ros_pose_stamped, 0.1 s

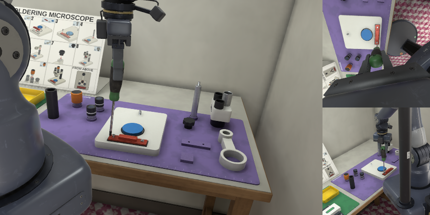R 377 51 985, 0 0 -100, -72 -70 0, 31. Base. Camera -58 -331 1177, 78 46 -43, 54 -84 9
pose: {position: {x: 0.3773, y: 0.0514, z: 0.9853}, orientation: {x: 0.922, y: -0.388, z: 0.001, w: 0.001}}
gripper: {position: 0.0312}
base: {forward: 0.0000, left: 0.0000, turn_left: 0.000}

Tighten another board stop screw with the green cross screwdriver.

pose: {position: {x: 0.3771, y: 0.0516, z: 0.9814}, orientation: {x: 0.919, y: -0.395, z: 0.001, w: 0.001}}
gripper: {position: 0.0214}
